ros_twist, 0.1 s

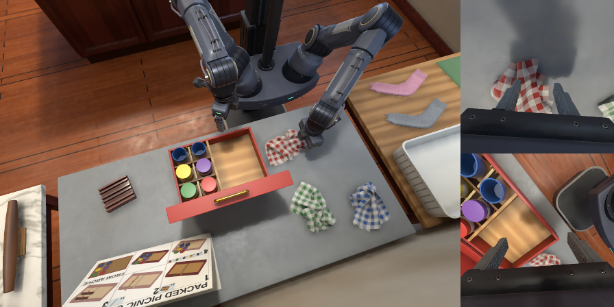R 331 -318 1011, 0 1 -100, -82 57 1, 100. L 459 -23 851, 0 0 -100, 100 -3 0, 54. Base. Camera 759 -421 1730, -37 10 -93, 29 96 -2

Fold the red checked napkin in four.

right_twist: {linear: {x: 0.000, y: 0.000, z: 0.000}, angular: {x: 0.00, y: 0.00, z: 0.00}}
right_gripper: {position: 0.100}
left_twist: {linear: {x: -0.024, y: 0.054, z: 0.006}, angular: {x: 0.00, y: 0.00, z: 0.07}}
left_gripper: {position: 0.054}
cmd_vel: {linear: {x: 0.000, y: 0.000}, angular: {z: 0.00}}
